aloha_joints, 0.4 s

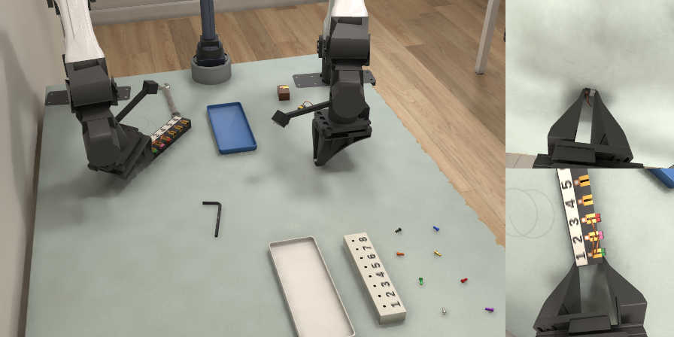R joints 12 35 90 70 73 43, 354 -161 16, -30 23 -92, 56 83 2, 40. L joints 10 22 103 54 89 107, 415 191 12, 0 -2 -100, -99 -12 0, 18. Camera 1439 -38 731, -81 8 -58, 11 99 -2
[0.177, 0.387, 1.805, 0.944, 1.556, 1.868, 0.24, 0.201, 0.611, 1.578, 1.216, 1.279, 0.754, 0.53]

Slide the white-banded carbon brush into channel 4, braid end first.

[0.177, 0.391, 1.793, 0.962, 1.556, 1.793, 0.23, 0.201, 0.611, 1.578, 1.216, 1.279, 0.754, 0.52]
